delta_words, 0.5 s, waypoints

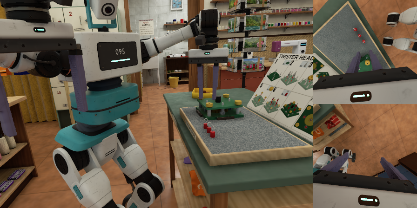R -208 115 361, 0 100 0, -57 0 -82, 128. L 176 184 711, 0 100 1, -92 -1 38, 35. Base. Camera 333, -2 28 96, 100 6 0

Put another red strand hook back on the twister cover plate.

R right 0 tipaway 0 L left 14 down 50 near 33 tipnear 1 B500500500
